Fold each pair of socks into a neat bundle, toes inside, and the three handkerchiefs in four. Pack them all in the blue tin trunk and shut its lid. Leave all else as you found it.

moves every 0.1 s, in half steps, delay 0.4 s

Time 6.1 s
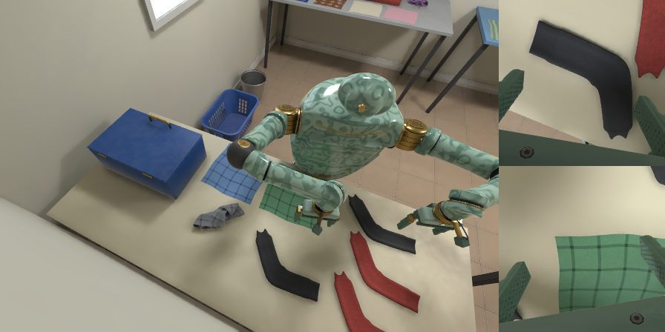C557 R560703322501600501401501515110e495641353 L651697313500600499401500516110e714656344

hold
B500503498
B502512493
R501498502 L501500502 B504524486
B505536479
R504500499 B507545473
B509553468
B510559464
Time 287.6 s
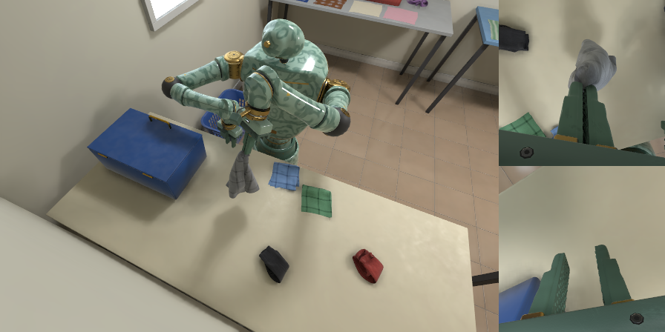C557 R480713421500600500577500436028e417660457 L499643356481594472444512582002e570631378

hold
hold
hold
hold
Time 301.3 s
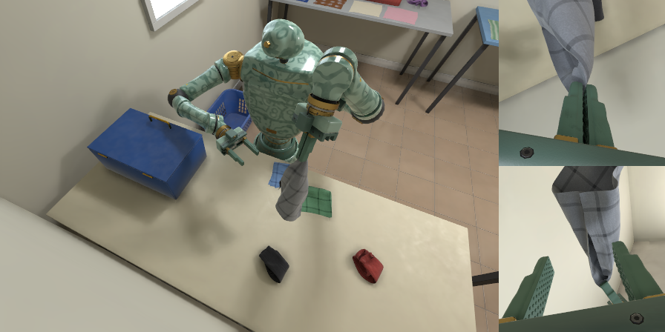C557 R502664365566500425575500566060e419676459 L535619332482591462543473414002e591618380

hold
hold
hold
hold
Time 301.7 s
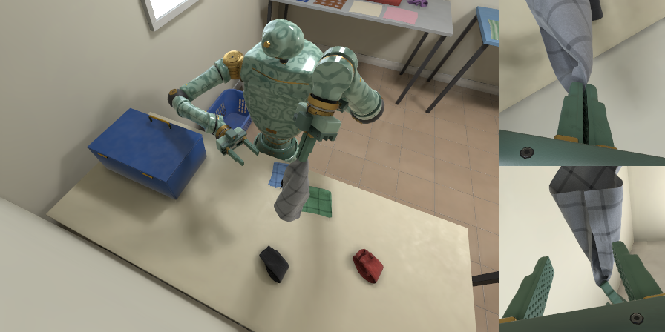C557 R502663365566500425575500566060e419676459 L535619332482591462538471412002e591618380

hold
hold
hold
hold
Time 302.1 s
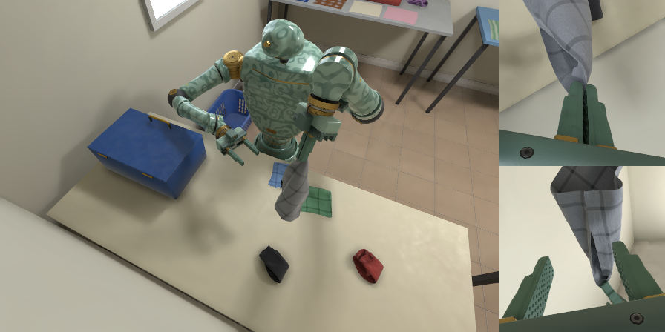C557 R502663365566500425575500566060e419676459 L535619332482591462538471412002e591618380

hold
hold
hold
hold
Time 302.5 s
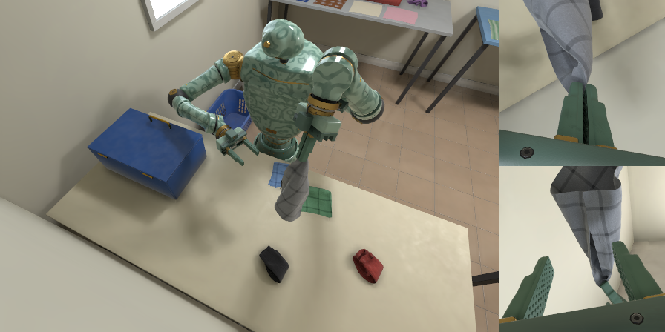C557 R502663365566500425575500566060e419676459 L535619332482591462538471412002e591618380

R504500499501494502500e495462497 L501500502499506498500
R508500497501486502500 L501500502496510495500
R509498493500480500500 L501498502497516492500
R507498489500478500500 L500500503498518491500
R503496488500478500500 L500500503497520492500
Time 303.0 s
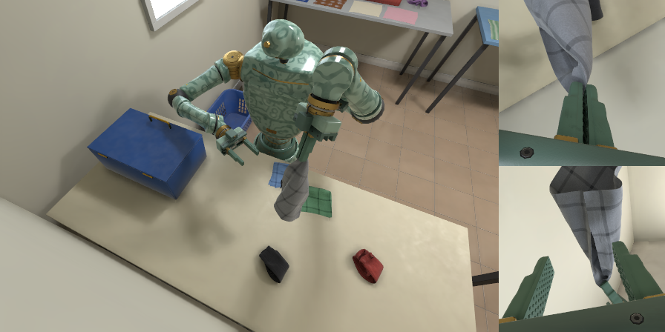C557 R503664365566500425575500566060e419676459 L535619332482591462538471412002e591618380

R503498490500476500500 L502498503497520492500
R507500492500474500500 L502498503497520492500
R508500491500476503500 L501498504497520492500
R509500493500476503500 L501498504497520492500
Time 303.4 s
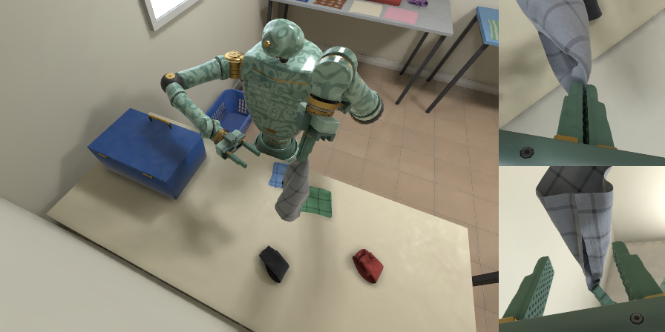C557 R504663362577500437563500577060e420648454 L535619332482591462524466409002e590619380

R509500493500474500500 L502498503498520491500
R508500491500474500500 L501500502498520491500
R508500491500476500500 L501500502495520491500
R507498492500476500500 L501500504495520491500
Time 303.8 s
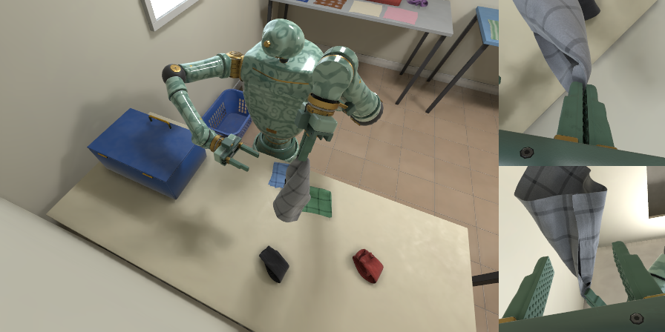C557 R505663360586500450550500586060e425640450 L535619333482591462510464407002e590619379

R507498492500476500500 L501498504497518492500
R505498494500480500500 L500498503498514494500
R505500496500486500500 L501498502499510496500
hold
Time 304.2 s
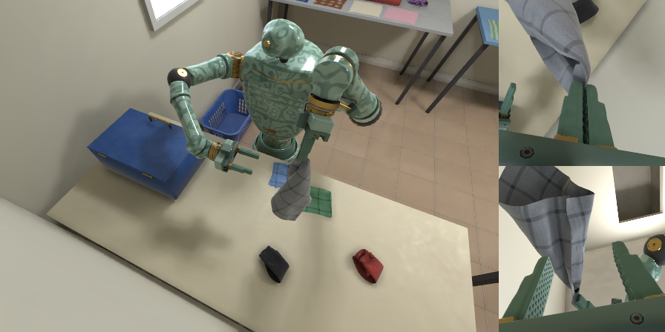C557 R507663358595500469531500595060e434640441 L535619333483591463492461408002e589620379

hold
hold
hold
hold
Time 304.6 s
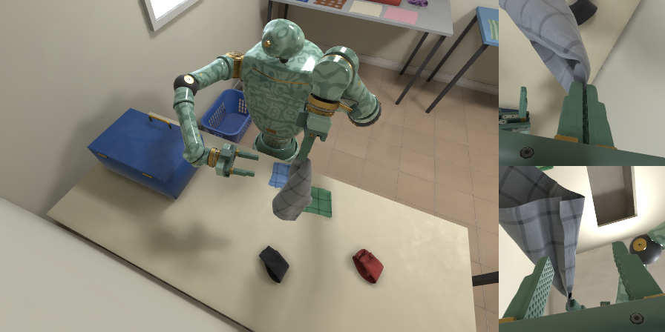C557 R508664357598501479521500598060e438643437 L535619333483592464484461409002e589620379

L501498502500502500500
hold
hold
hold
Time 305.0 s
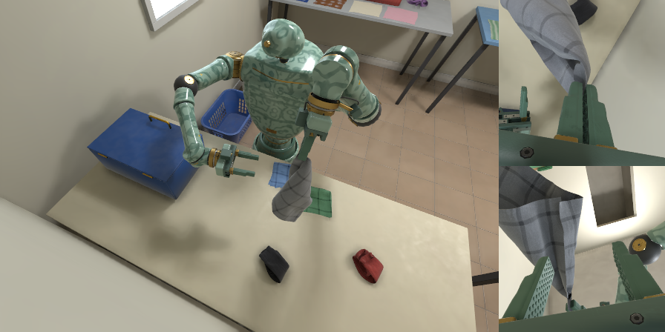C557 R508664357598500479521500598060e439643436 L535619333483591464484461409002e589620379

hold
hold
hold
hold
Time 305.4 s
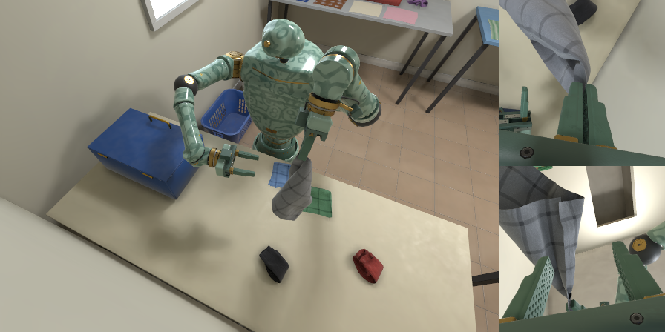C557 R508664357598500479521500598060e439643436 L536619333482592464483461410002e589620379

hold
hold
hold
hold
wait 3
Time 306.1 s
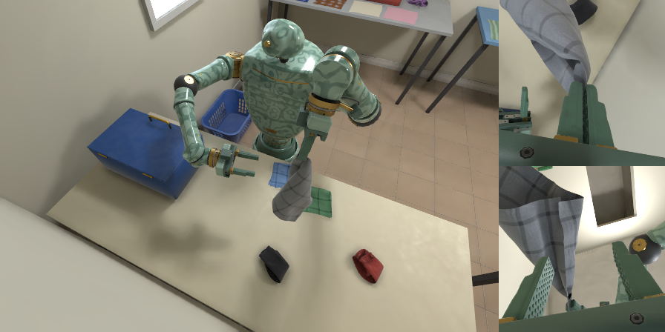C557 R508664357598500479521500598060e439643436 L536619333482592464483461410002e589620379

R505500503500496500494 L501500507499502498500
R511502504500494500500 L502500516499504498500
R518504506500492500500 L504498522498506497500
R520506510500490500494 L505496526498508497500
R520506510500488500500 L504498528499508496500
R520508510500488500497 L504500528500508497500e523490507
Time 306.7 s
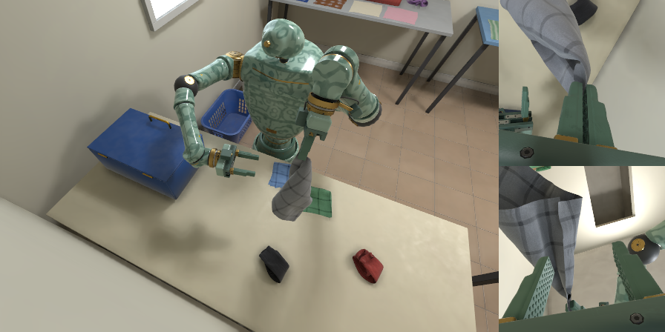C557 R508664357598500481519500598054e440643436 L536619335483591463481460410002e590620379

R522508508500488500500 L507498528500510497500
R523506510500488500500 L507498528498510497500
R523504510500490500500 L505498529498508497500
R520506510500490500500 L504498528499508496500
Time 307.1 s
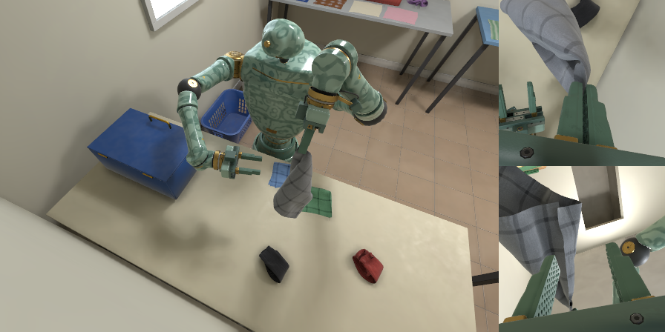C557 R513666359599500489511500599045e443645433 L536619340483591463476460412002e594619380

R516506508500492500500 L504498522500508497500
R511504504500494500500 L504500515
L502498509500502500500
hold
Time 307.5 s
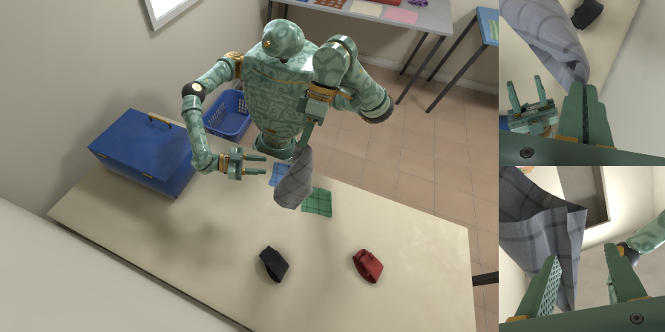C557 R517667360600500496504500600045e446647431 L537619345483591463470459414002e597618380

R500498503 L500498503
hold
hold
hold
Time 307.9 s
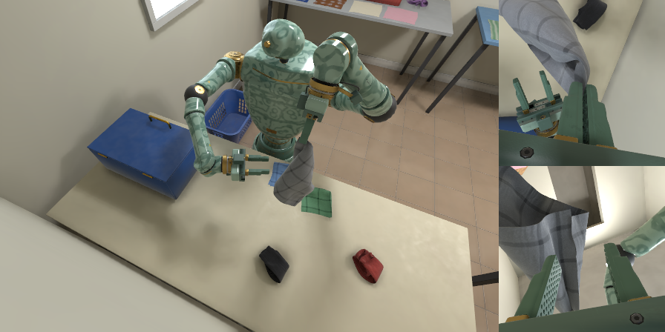C557 R519668361600500500500500600045e448649429 L538619347482591463467460415002e599617381

hold
hold
hold
hold
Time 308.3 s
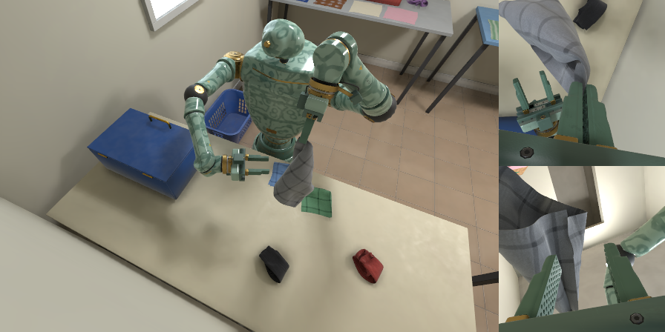C557 R519668361600500500500500600045e448649430 L538619347482591463467460415002e599617381

hold
hold
hold
hold
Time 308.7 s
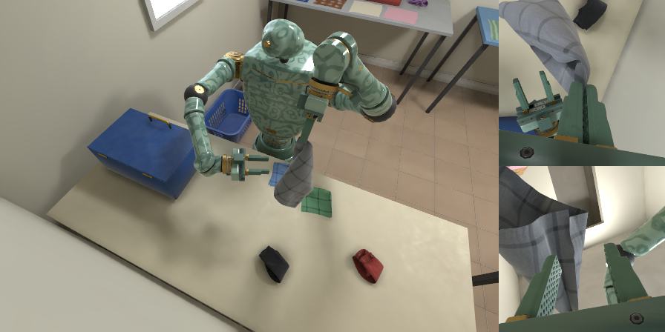C557 R519668361600500500500500600045e448648430 L538619347482591463467460415002e599617381

hold
hold
hold
hold
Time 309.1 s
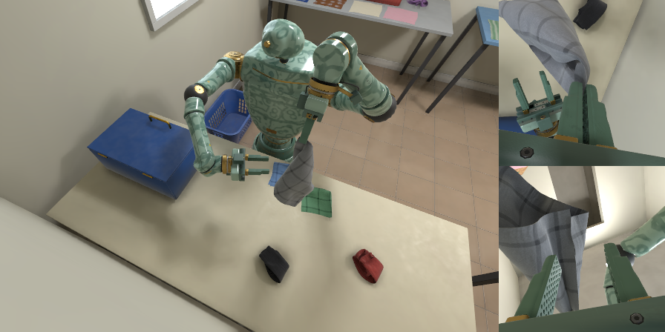C557 R519668361600500500500500600045e448648430 L538619347482591463467460415002e599617381

hold
hold
hold
hold
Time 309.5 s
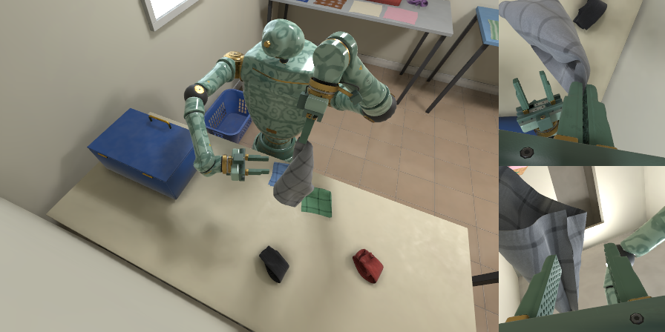C557 R519668361600500500500500600045e448648430 L538619347482591463467460415002e599617381

hold
R506500501500500500495
R513500500
R520500500
R523498497
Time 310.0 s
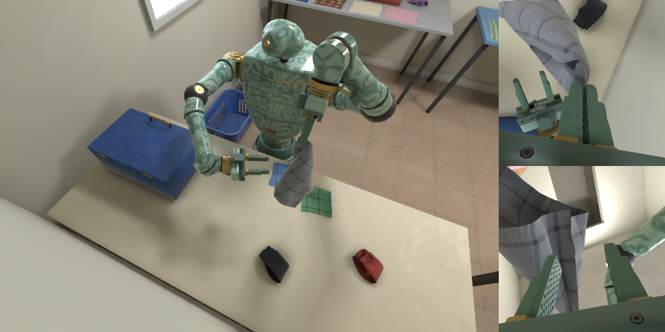C557 R519668361600500500500500600045e448648430 L538619347482591463467460415002e599617381

R526498498
R524500499
R524500499
R524500499
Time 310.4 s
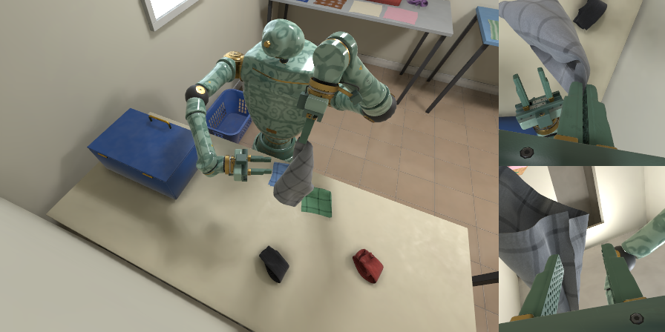C557 R522668360600500500500500600040e450649429 L538619347482591463467460415002e599617381

R526498498
R524498499
R520500500
R513500500
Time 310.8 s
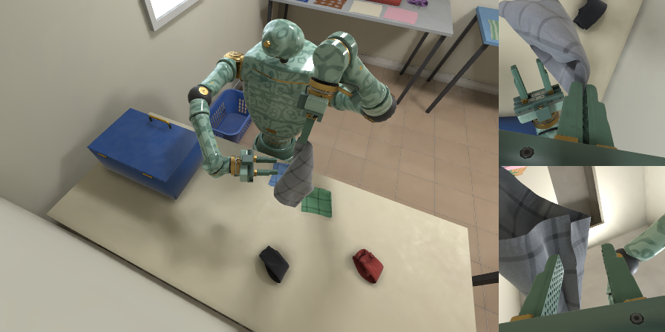C557 R527668360600500500500500600040e453649427 L538619347482591463467460415002e599617381

R506498501
hold
hold
hold
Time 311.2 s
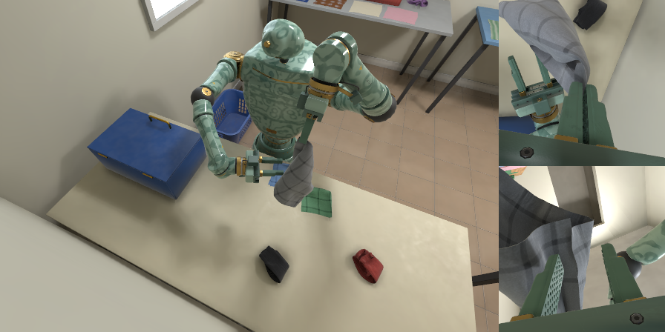C557 R531668359600500500500500600040e455649426 L538619347482591463467460415002e599617381

R504500502
R508500501
R514500502
R516500501
R517502502
R517502502
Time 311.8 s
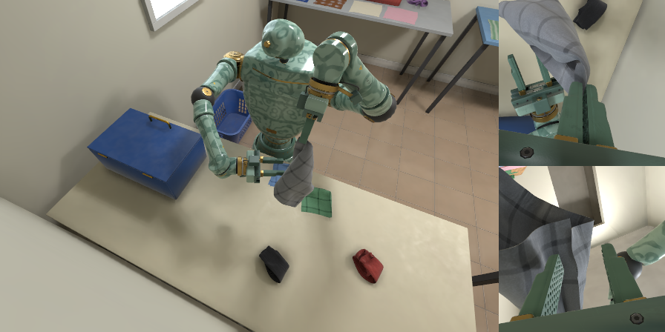C557 R532668359600500500500500600040e456649426 L538619347482591463467460415002e599617381

R517500502
R517500502
R517500502
R518502504
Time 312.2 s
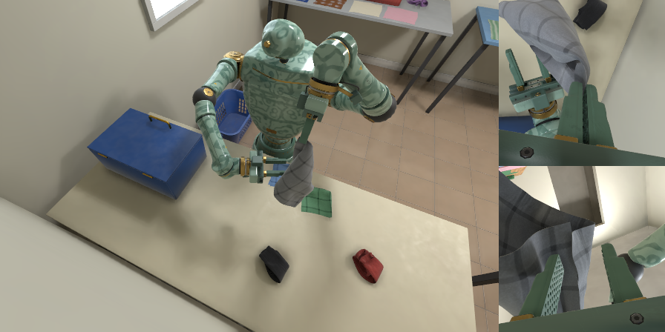C557 R535668359600500500500500600040e457649426 L538619347482591463467460415002e599617381

R518502501
R518502501
R517500502
R515500503
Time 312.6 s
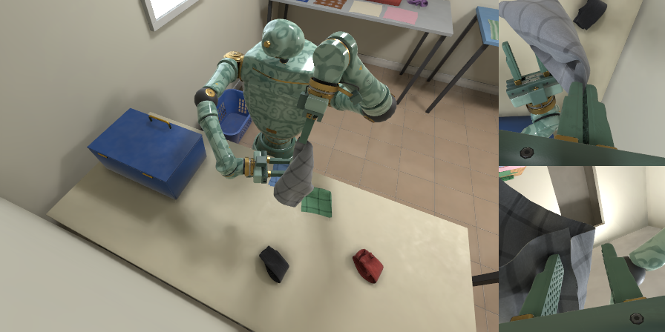C557 R538669359600500500500500600040e459649425 L538619347482591463467460415002e599617381

R514500502
R510500500
hold
R501498502
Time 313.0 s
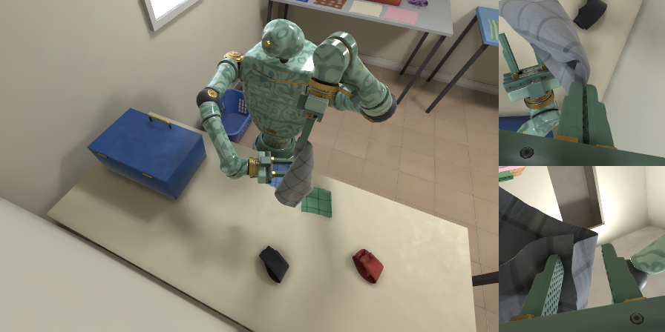C557 R542669359600500500500500600040e461649424 L538619347482591463467460415002e599617381

hold
hold
hold
hold
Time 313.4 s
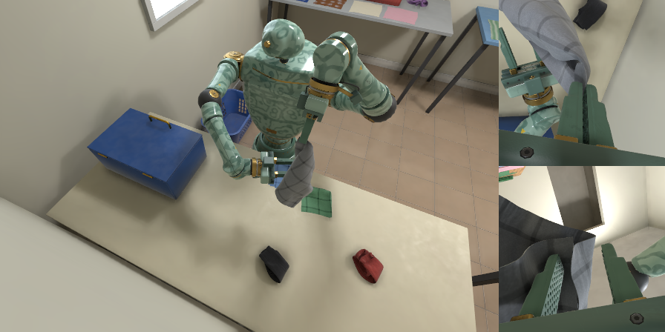C557 R544669359600500500500500600040e462649424 L538619347482591463467460415002e599617381

hold
R501500502
R504500502
R508500501
R510500500
R512500499
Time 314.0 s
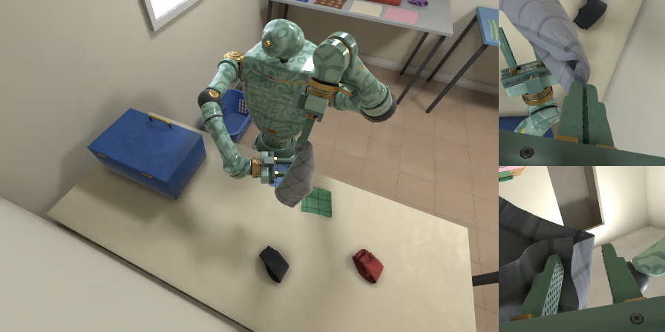C557 R544669359600500500500500600040e462649424 L538619347482591463467460415002e599617381

R511498501
R508498501
R506498501
hold
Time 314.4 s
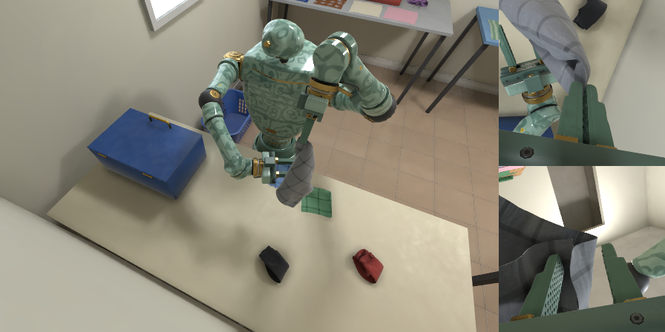C557 R546670359600500500500500600040e464650423 L538619347482591463467460415002e599617381

hold
hold
hold
R501500502500500500497
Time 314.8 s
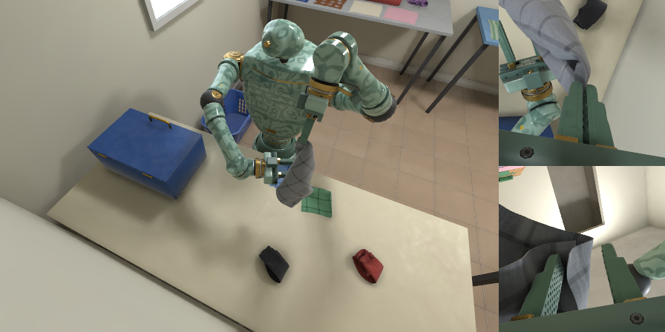C557 R547670359600500500500500600040e465650423 L538619347482591463467459415002e599617381

hold
R501498502500500500497
R500498500
R500498500500500500497
hold
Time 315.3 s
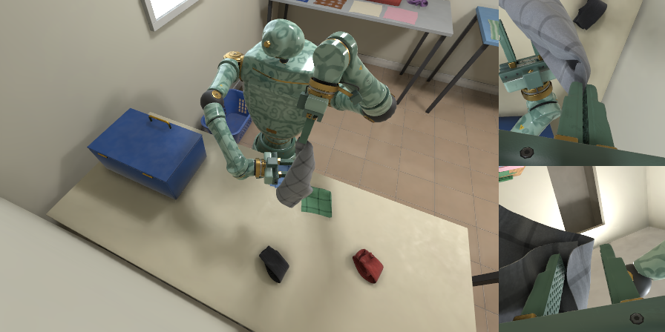C557 R547670359600500500500500600037e465650423 L538619347482591463467460415002e599617381

R500498503500500500497
hold
R501498502500500500497
R501500502
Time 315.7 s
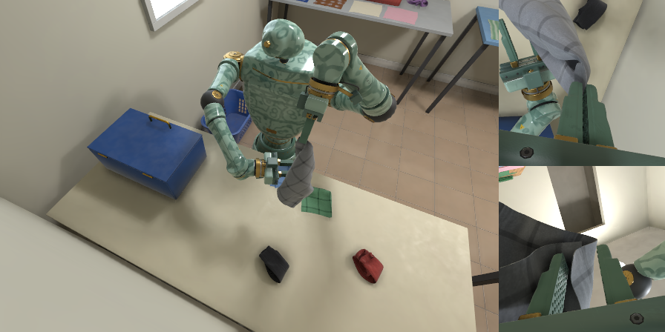C557 R547670359600500500500500600031e465650423 L538619347482591463467460415002e599617381

R500500500500500500497
hold
R500498503498500501497
hold
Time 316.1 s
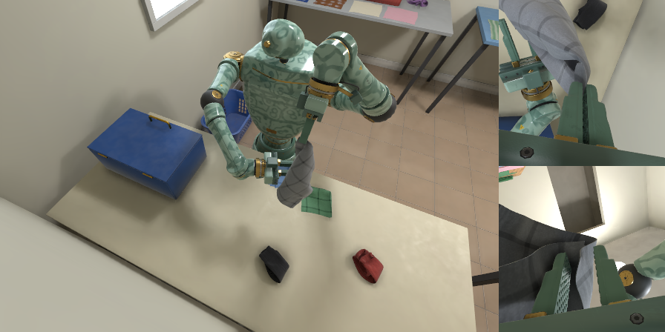C557 R548670359600500500500499600025e465650423 L538619347482591463467460415002e599617381

R501498502500500500497
hold
R500500500500500500497
hold
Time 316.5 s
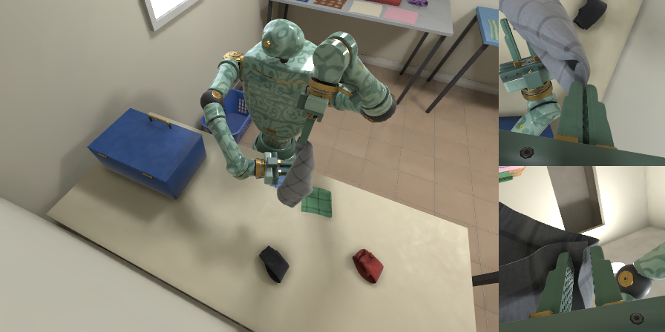C557 R547670359600501500500500600019e465650423 L538619347482591463467460415002e599617381

R500498503500500500497
R501498502
R501498502500500500497
hold
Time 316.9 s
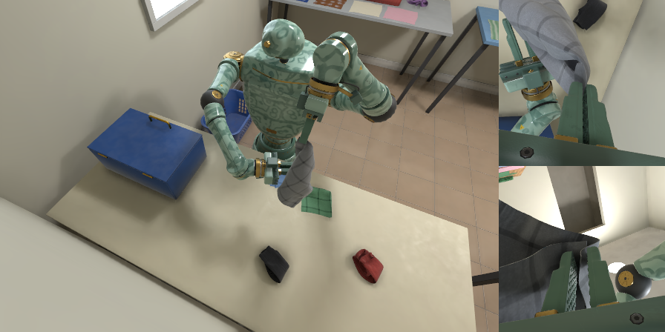C557 R547670359600501500500500600013e465650423 L538619347482591463467460415002e599617381

R498500501500500500497
hold
R500498500
hold
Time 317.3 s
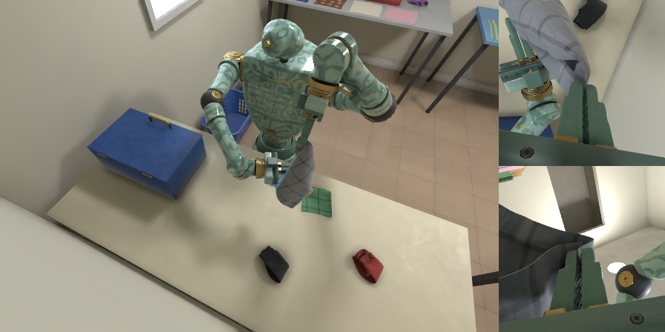C557 R548670359600501500500500600003e465650423 L538619347482591463467460415002e599617381

hold
R500500500500500500508
hold
R502500499
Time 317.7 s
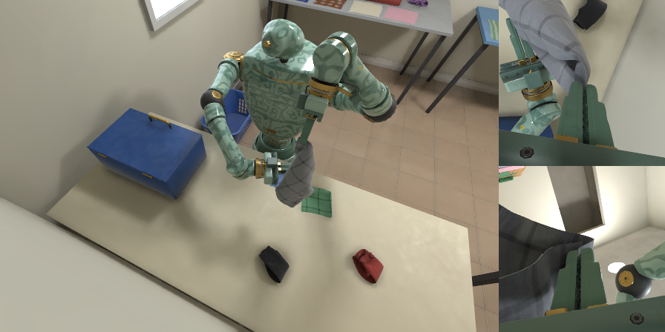C557 R547670359600501500500500600002e465650423 L538619347482591463467460415002e599617381

hold
hold
hold
hold
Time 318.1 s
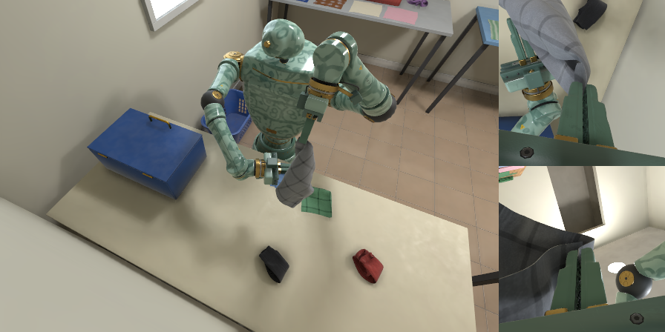C557 R547670358600501500500500600002e465650423 L538619347482591463467460415002e599617381

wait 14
R500498500500500500492
Re507492499
Re512486499
R498498501500502500500 L500498503500498500500
R493500501500510500500 L498500504501496502500
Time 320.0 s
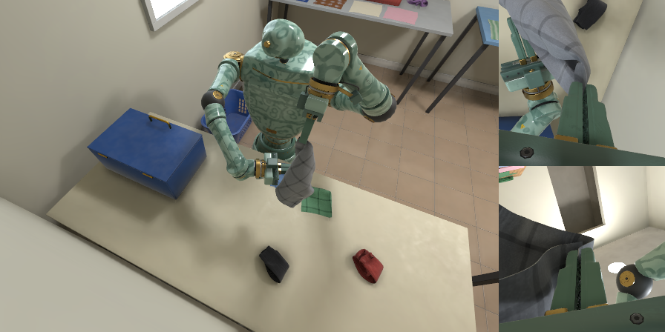C557 R547670358600501500500499600002e465650423 L538619347482591463467460415002e599617381

R484498499497518500500 L492500506502492503500
R478498502497524500500 L488500507502488503500
R477496503500526500500 L488500507504486505500
R475498504500528500500 L489500509502484506500
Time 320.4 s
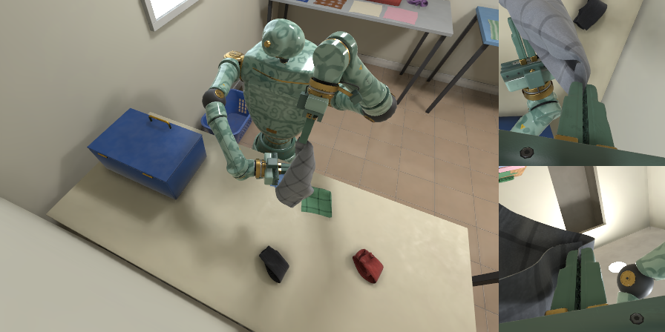C557 R547670358600500498502499600002e467648423 L538619347483591463468460414002e599617381

R475498504500530500500 L486500508502484506500
R474498505500530500500 L485500509504486505500
R472496507500528500500 L482500509505486506500
R473496508500528500500 L482500509505484506500
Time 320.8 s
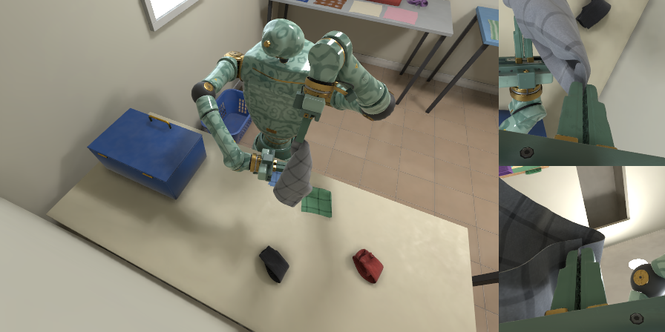C557 R543669358598500481519500598002e457643427 L536620349483592464477461411002e598616382

R473498508501528502500 L482502509504484505500
R470498511501528502500 L480502510502484506500
R470498511502526503500e451550528 L480500510502486506500
R477498513504522505500e464530523 L483500508504488505500
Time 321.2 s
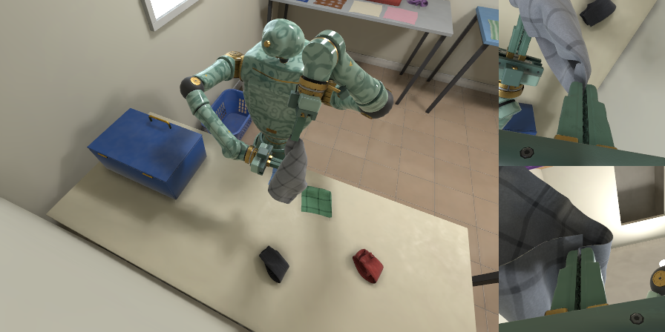C557 R537669359592500460540500592002e445642432 L532620350483592465488463408002e596615382

R485498517502516506500e484478515 L485500507504488505500
R482500516502518506500 L483502508504488505500
R472498517504524505500 L479500512504484505500
R466498519506528505500 L474500512504484505500
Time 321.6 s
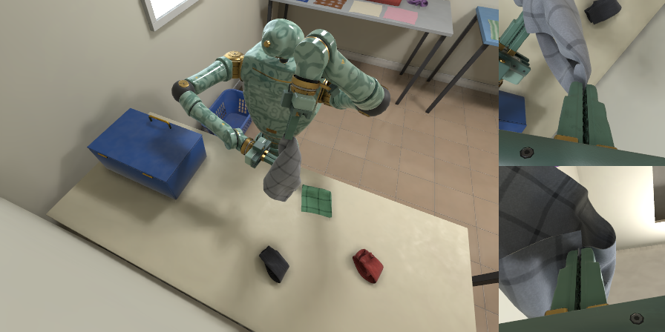C557 R531668361581503441559498581002e433651440 L527620352483592465501465406002e593613384

R463500521508530507500 L471502512504484505500
R466500521506530508500 L472502509505482506500
R472498522506528508500 L472502509505482506500
R473498524509526508500 L473502511504484505500
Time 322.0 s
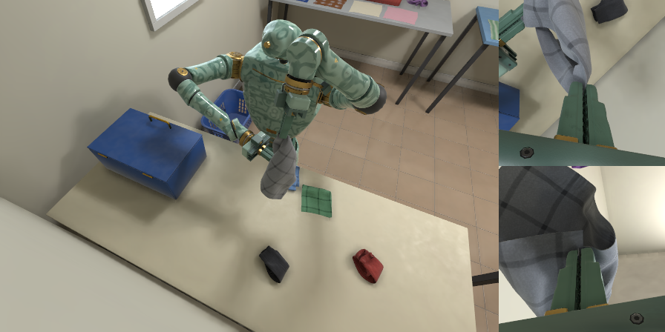C557 R527669365573507432568499573002e433639442 L524621354484593466511468406002e590612384

R475500527516522508500 L473504511504484505500
R478500527520518510500 L476506508505484503500
R481498528523518510500 L476506508505484503500
R482498529523518510500e534436537 L476506508505486503500
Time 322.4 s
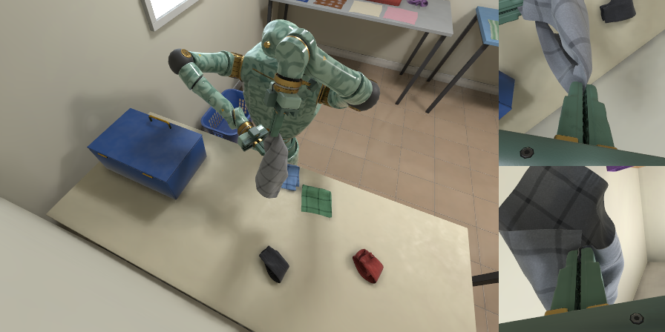C557 R520669369557514419582500557002e437623447 L518622355485593468524472407002e585610386

R483496531523516510500e531444539 L476506508504486505500
R482496532523516510500e532448541 L476508508504486505500
R482498532523516510500e537448544 L476510508505484503500
R485498532523516510500e543450545 L476510508505484503500
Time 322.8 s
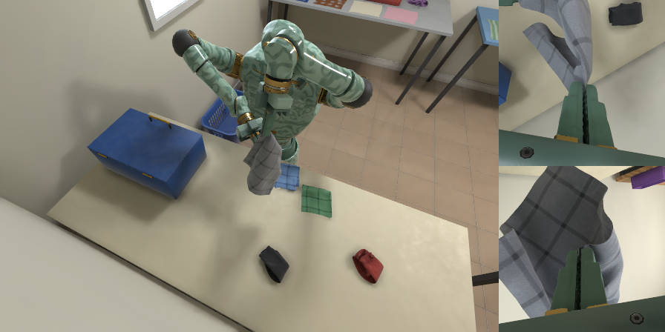C557 R515669375544529415589498546002e443609453 L512623357486594469535476410002e580609388

R485498532523516510500e550450547 L476510508505484503500
R482498532523516510500e553454548 L475512510505486503500
R481498530522518508500e538466542 L473512508505486503500
R483498531522518508500e509484528 L473514508504486502500
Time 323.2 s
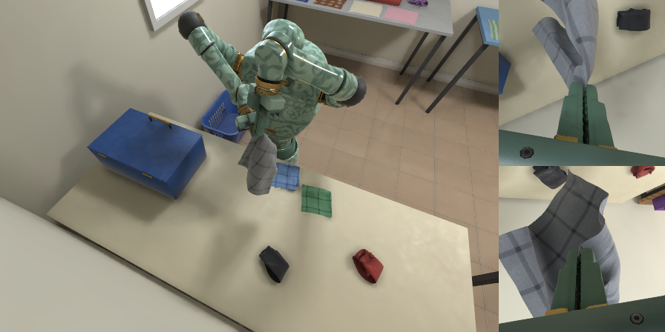C557 R511668382532546417594498535002e449598462 L507625359487595471545480413002e576609389

R483500531524516504500e491498517 L472516509504486502500
R483500531524516502500e483502514 L470520511504486502500
R483500531524518502500e486502511 L470522511505486503500
R485502529524518502500e489502506 L470524511504486502500
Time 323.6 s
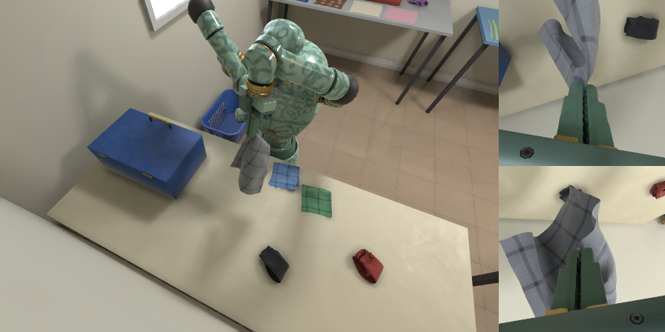C557 R507668389517562424598500522002e458589472 L501628360488596474556485419002e569609391

R486502531524518502500e486506501 L472526509504486502500
R485502532524518502500e482510496 L470526511504486502500
R483502531526516500500e479512493 L469530512504486502500
R485502529526516500500e481512489 L469530512505486503500
